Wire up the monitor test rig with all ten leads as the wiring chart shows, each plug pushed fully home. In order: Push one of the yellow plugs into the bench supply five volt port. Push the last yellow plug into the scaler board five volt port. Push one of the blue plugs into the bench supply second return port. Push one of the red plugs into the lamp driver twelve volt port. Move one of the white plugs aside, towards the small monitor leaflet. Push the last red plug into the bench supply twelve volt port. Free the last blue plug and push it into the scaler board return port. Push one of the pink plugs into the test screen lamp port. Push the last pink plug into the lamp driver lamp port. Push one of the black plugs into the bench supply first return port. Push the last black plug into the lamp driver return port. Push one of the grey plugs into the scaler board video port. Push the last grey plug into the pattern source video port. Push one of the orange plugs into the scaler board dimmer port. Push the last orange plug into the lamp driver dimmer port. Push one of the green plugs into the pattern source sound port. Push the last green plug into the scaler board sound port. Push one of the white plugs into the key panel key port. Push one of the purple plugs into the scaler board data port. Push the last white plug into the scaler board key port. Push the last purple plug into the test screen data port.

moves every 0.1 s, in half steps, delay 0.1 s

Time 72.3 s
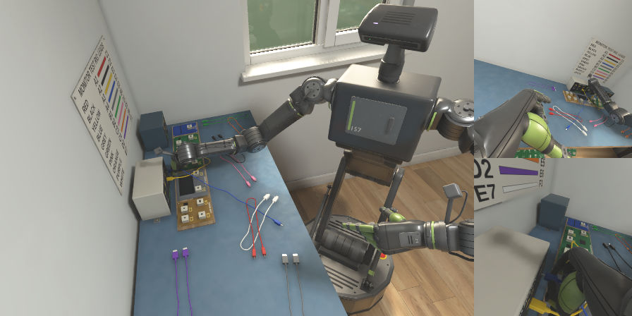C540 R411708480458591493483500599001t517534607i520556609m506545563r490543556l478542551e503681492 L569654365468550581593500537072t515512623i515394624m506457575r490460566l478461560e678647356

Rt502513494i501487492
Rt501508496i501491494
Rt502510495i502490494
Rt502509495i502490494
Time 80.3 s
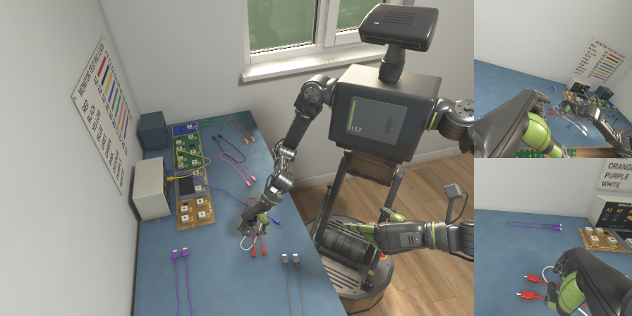C540 R496716397497585447400500505009t517530606i518565608m506543574r490540566l478540559e535704493 L569654365468550581593500537072t515512623i515394624m506457575r490460566l478461560e678647356

R498512452510494500500
R499526443513492499500
R499534453513494499500
R501530474510496500500
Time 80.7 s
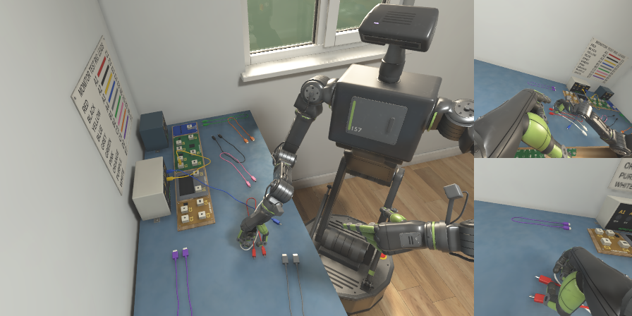C540 R495721388499589454400500502009t517530606i518565608m506543574r490540566l478540559e534703484 L569654365468550581593500537072t515512623i515394624m506457575r490460566l478461560e678647356

R500520493
R500514503500500500500
R500516503t500499501
R500516503
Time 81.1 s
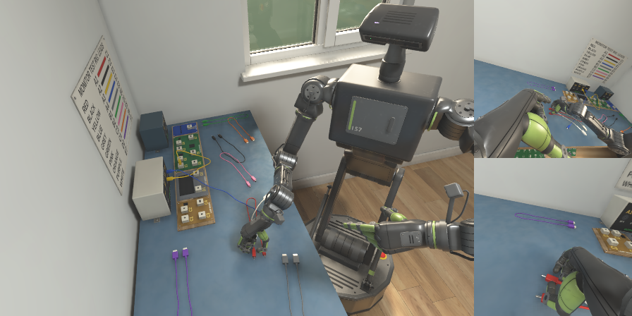C540 R495723386500590456400500501008t519531605i518565608m506543574r490540566l478540559e534702480 L569653365468550581593500537072t515512623i515394624m506457575r490460566l478461560e678647356

hold
Rt498498502
Rt498498503
R502514501t497497503
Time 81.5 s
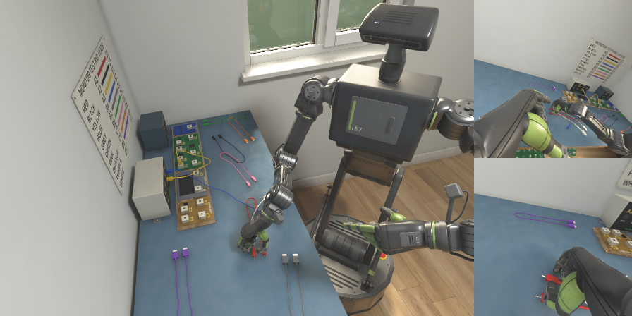C540 R495723386500590456400501500008t519531605i518565608m506543574r490540566l478540559e534702480 L569654365468550581593500537072t515512623i515394624m506457575r490460566l478461560e678647356

R502502501e494498501
R502490504500500503500t497497503
R502488514499500512500
R502492528499500522500
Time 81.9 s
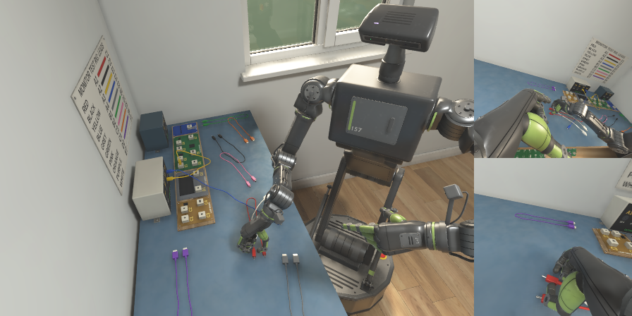C540 R495722386499590456400499500010t516529608i518565608m506543574r490540566l478540559e533702480 L569654364468550581593500537072t515512623i515394624m506457575r490460566l478461560e678647356

R501498533500500527500t501501499
R500504527500500524500
R501510516500500514500t501501499
R499510504
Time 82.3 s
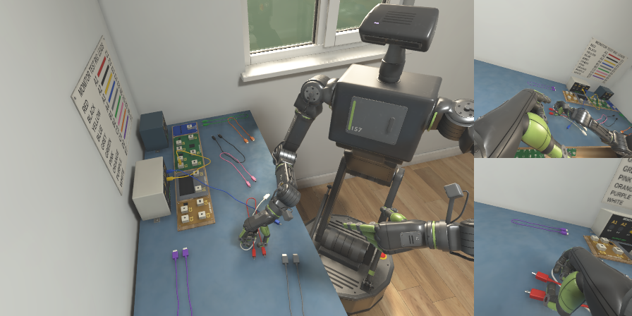C540 R495723391484589456402482500010t517529607i518565608m506543574r490540566l478540559e534703487 L569653365468550581593500537072t515512623i515394624m506457575r490460566l478461560e678647356

R499508494
R499504487
R501500481499500502500
R501500478500500500500t501500500
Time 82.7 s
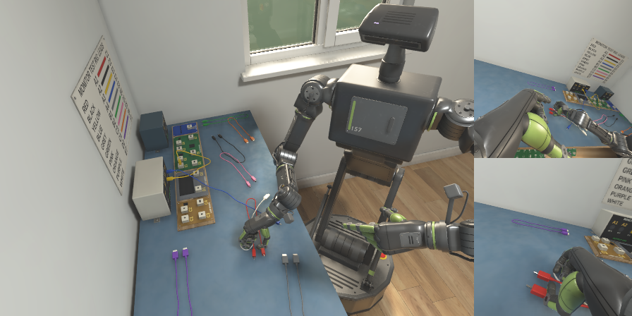C540 R495724390483588456402481500009t517530606i518565608m506543574r490540566l478540559e535703486 L569654365468550581593500537072t515512623i515394624m506457575r490460566l478461560e678647356

R499502480500500490500
R499504484499502480500
R499504494500502476500
R500504500500500476500
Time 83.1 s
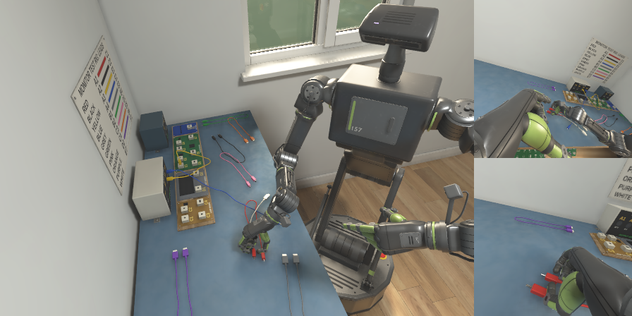C540 R495725386491590456400491501008t517530606i518565608m506543574r490540566l478540559e535703482 L569654365468550581593500537072t515512623i515394624m506457575r490460566l478461560e678647356

R502502501499500484500
Re493498500
R502500501t501499500
hold
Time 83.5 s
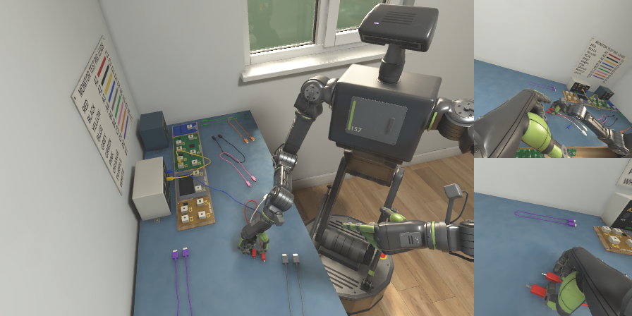C540 R495725386500590456400500501008t518531606i518565608m506543574r490540566l478540559e534702481 L569654365468550581593500537072t515512623i515394624m506457575r490460566l478461560e678647356

Rt500503500i500495500
R500500503t500504501i501495500
R501500506i501495500
Rt500503500i501495500
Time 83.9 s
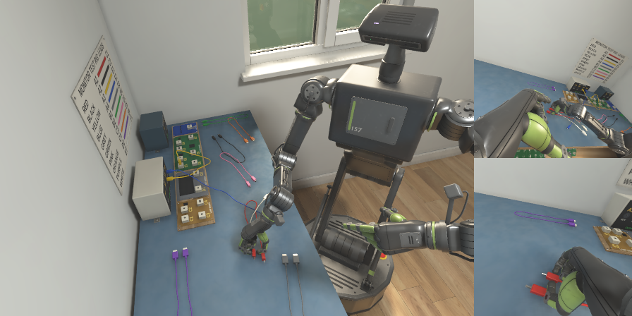C540 R496725386500590456400500501004t518533606i518561608m506543574r490540566l478540559e534702481 L569654365468550581593500537072t515512623i515394624m506457575r490460566l478461560e678647356

Ri500495500
Rt499500500i499500500
Rt500504497i501495497m500500499r500500499
Rt500510494i502489494m500500497r500500497l501500498
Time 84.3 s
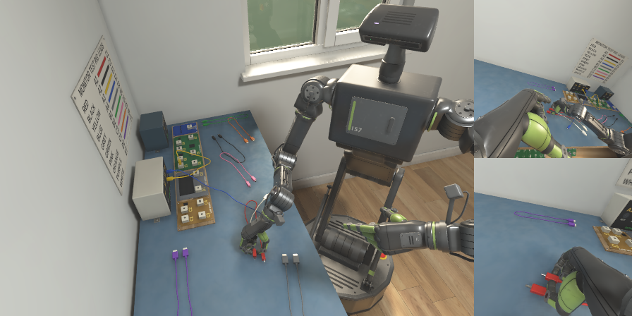C540 R496725386500590456400500501002t518534607i518558608m506543574r490540566l478540559e534702481 L569654365468550581593500537072t515512623i515394624m506457575r490460566l478461560e678647356

Rt501515492i503486492
Ri503486492m500500497r500500497l501500497
Rm500500497r500500497
Rm500500497r500500497l500500498
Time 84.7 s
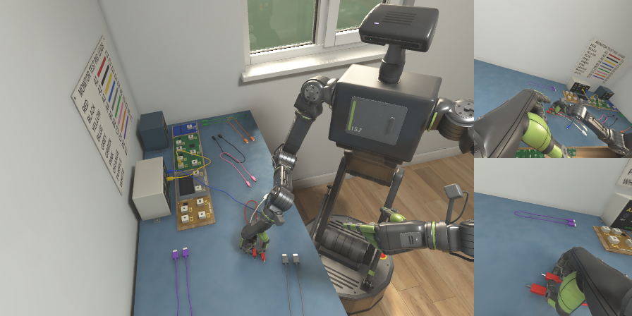C540 R496725386500590456400500501001t519534606i518557608m506543570r490540563l479540556e534702481 L569654365468550581593500537072t515512623i515394624m506457575r490460566l478461560e678647356

Rm500500497r500500497l500500498
hold
Rt501515492m500500497r500501497l500501498
R499498502
R499476502502498501500m500501497r500501498l500501498
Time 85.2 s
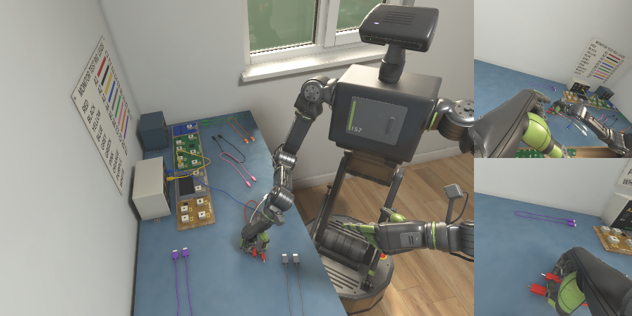C540 R496725386500590456400500501001t519534606i518557608m506543565r490541558l479540553e534702481 L569654365468550581593500537072t515512623i515394624m506457575r490460566l478461560e678647356

R497446505507494505500
R484422523516484512500t500511494i502488494r499501498l500501498
R472416546528472520500t500507496i502492496m500501499
R459432564536464525500t500508496i502491495r499501499e423462536
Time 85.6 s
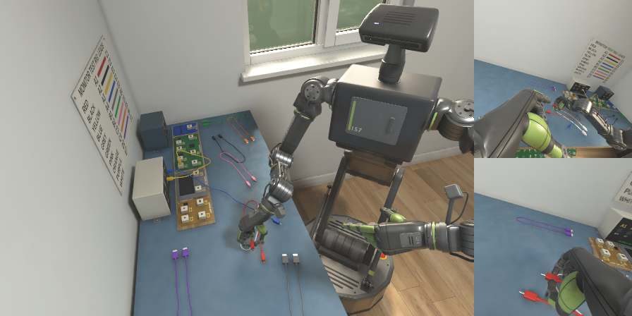C540 R493714389497593464400494492001t518534606i518557608m506544563r490542556l478541551e530701480 L569654365468550581593500537072t515512623i515394624m506457575r490460566l478461560e678647356

R453454577540460526500t500510495i502490494r500502500
R449468579541456524500t501512494i502489493
R450476575541454524500t500508496i501492495r500501499
R444478566540454526500t500507497i501493496
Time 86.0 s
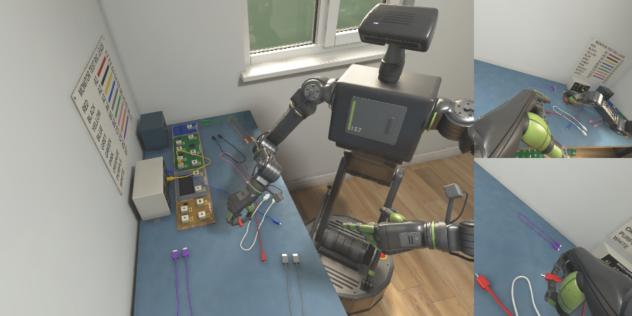C540 R481704408483598494413482455001t518535606i520557608m506545563r490543556l478542551e511689495 L569654365468550581593500537072t515512623i515394624m506457575r490460566l478461560e678647356

R438480556539454525500
R429480545536452528500
R422482538534452529500t501508496i502491495
R416484529531452532500t501510495i502490494
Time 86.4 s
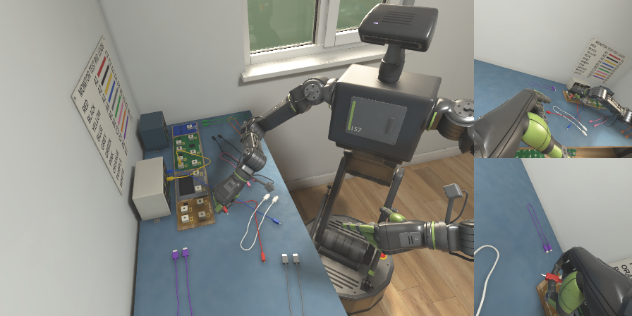C540 R468700418465593510434483426002t518534606i519557608m506545563r490543555l478542550e502679505 L569654365468550581593500537072t515512623i515394624m506457575r490460566l478461560e678647356

R411486522530452534500t501511494i502488493
R404492518531454536500t501513493i501487492
R398500516528456537500t501514492i501486491
R403526512525462535500t501515492
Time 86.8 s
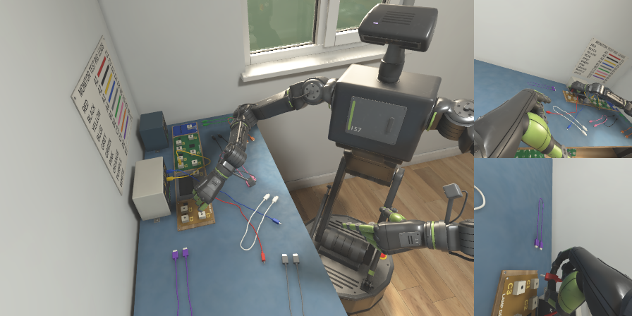C540 R447698423438578514467491406001t518535606i522556608m506545563r490543555l478542550e496666514 L569654365468550581593500537072t515512623i515394624m506457575r490460566l478461560e678647356

R415550506521470529500t502515492i500486491
R442562498513482519500
R466558496506492509500
R486538495
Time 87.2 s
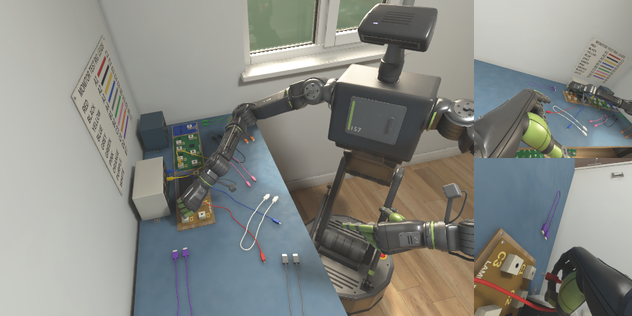C540 R429707424424564511485500401002t518534607i518557609m506545563r490543555l478542550e495664513 L569654365468550581593500537072t515512623i515394624m506457575r490460566l478461560e678647356

R500512497499498502500t502514492i503487492
Rt501513493i502488493
Rt501508495i502492495
Rt500508496
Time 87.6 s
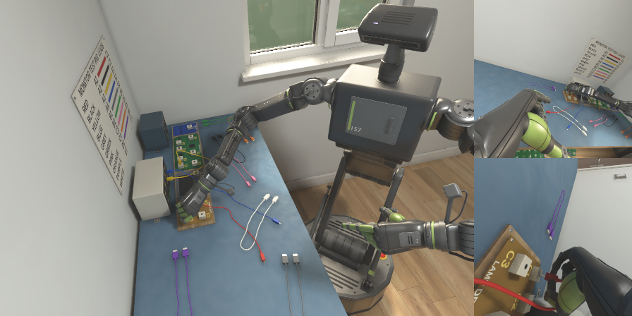C540 R428711423423563510486500401001t519534607i524556609m506545563r490543555l478542550e496667512 L569653365468550581593500537072t515512623i515394624m506457575r490460566l478461560e678647356

Rt500508496
R503498500
R504498498
hold
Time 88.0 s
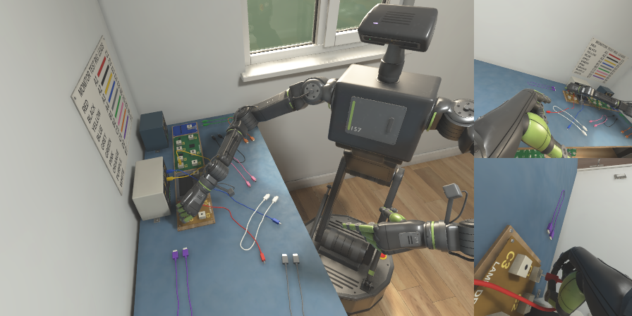C540 R428711423423563510486500401001t518535606i519557609m506545563r490543555l478542550e496667511 L569654365468550581593500537072t515512623i515394624m506457575r490460566l478461560e678647356

hold
hold
R503496502499500509500
R503496502498500516500
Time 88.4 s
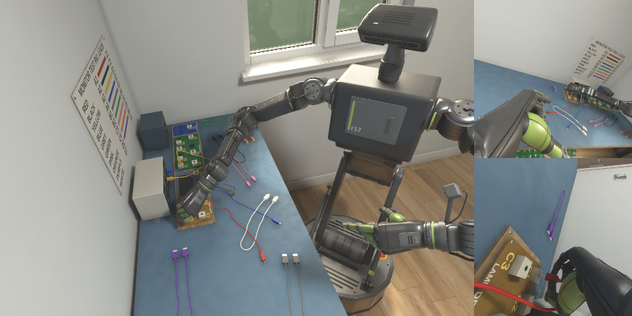C540 R428711423421561510486499401002t518534606i519557609m506545563r490543555l478542550e497668512 L569654365468550581593500537072t515512623i515394624m506457575r490460566l478461560e678647356

R504498505497500522500
R503498507496500527500
R502498504497500522500i501491495e518526503
R502498501497502518500i501492496
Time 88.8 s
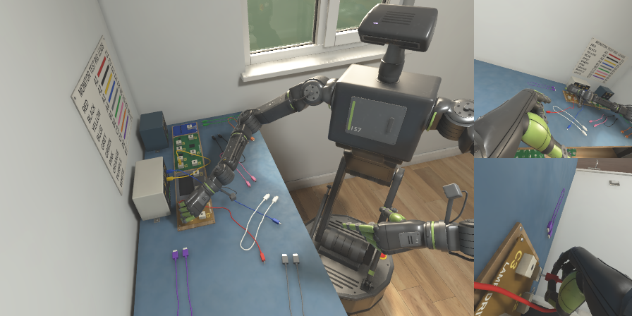C540 R428711424413549509487495401002t518534607i519557609m506545563r490543555l478542550e500672513 L569654365468550581593500537072t515512623i515394624m506457575r490460566l478461560e678647356

R502498501
hold
hold
hold
hold
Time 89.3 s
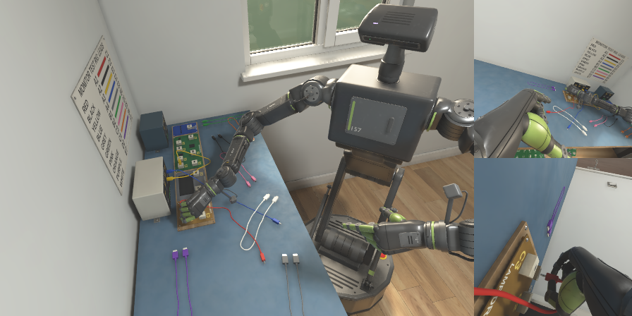C540 R428710424411544509486494401002t518534607i519557609m506545563r490543555l478542550e502675513 L569654365468550581593500537072t515512623i515394624m506457575r490460566l478461560e678647356

hold
R502496501
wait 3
R502500501
R502504501
R502506501
R502506501
R502504501
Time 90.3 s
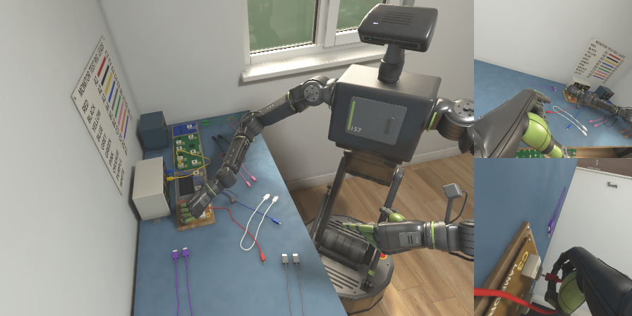C540 R428711424411544509487493401002t518534607i519557609m506545563r490543555l478542550e502676512 L569654365468550581593500537072t515512623i515394624m506457575r490460566l478461560e678647356

Ri501491495
Rt501510495i501490494
Rt502512494i502488493
Rt502515492i503485491r500500501
